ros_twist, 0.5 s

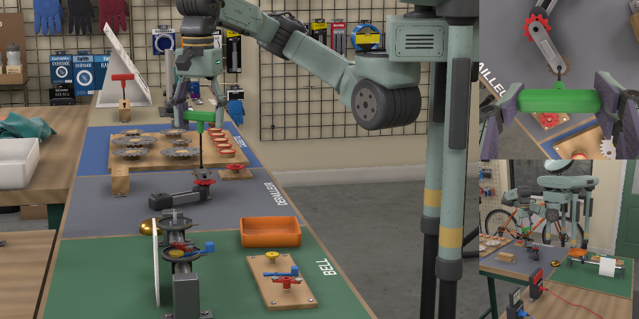R 608 74 151, 0 0 -100, 96 -27 0, 73. Base. Camera 309 1680 452, 13 -96 -23, -99 -13 -1

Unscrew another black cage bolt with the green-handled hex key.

twist: {linear: {x: -0.001, y: -0.001, z: 0.000}, angular: {x: 0.00, y: 0.00, z: 2.25}}
gripper: {position: 0.064}
cmd_vel: {linear: {x: 0.000, y: 0.000}, angular: {z: 0.000}}
